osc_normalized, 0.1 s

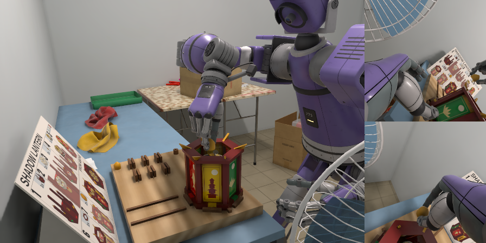R 484 115 229, 0 0 -100, 80 61 0, 10, tips 15 30 124, 15 65 125, 7 45 63, -10 43 56. L 340 229 113, 56 -82 -7, -82 -57 11, 70, tips 15 -4 124, 21 -89 126, 4 -89 125, -12 -90 122. Base. Camera 751 644 486, -33 -89 -32, -93 37 -5

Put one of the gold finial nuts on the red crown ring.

[-0.062, 0.000, -0.038, 0.000, 0.001, 0.021, 1.00, 0.000, 0.000, 0.000, 0.000, 0.000, 0.000, 0.000, 0.000, 0.000, 0.000, 0.000, 0.000, 0.000, 0.000, 0.000, 0.000, 0.000, 0.000, -0.45, 0.000, 0.000, 0.000, 0.000, 0.000, 0.000, 0.000, 0.000, 0.000, 0.000, 0.000, 0.000, 0.000, 0.000, 0.000]
